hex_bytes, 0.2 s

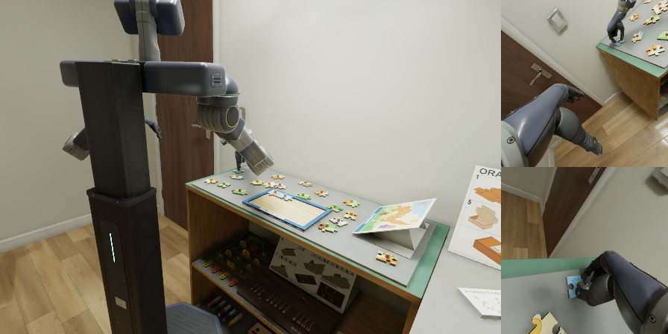R -48 481 1402, -1 100 3, -13 -3 99, 9, tips 15 30 125, 16 64 126, 6 44 74, -10 40 66, -21 39 59. L -518 325 1365, 3 100 2, -76 4 -64, 96, tips 15 12 123, 21 -106 124, 4 -106 125, -13 -107 122, -28 -104 102. Base. Camera 518, 1 32 95, 100 -4 0

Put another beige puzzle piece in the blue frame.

7FA7FD83C800800800F9D7FA8158008007D9802800800800800800800800800800800800800800800800000800800800800800800800800800800800800800800800800800800
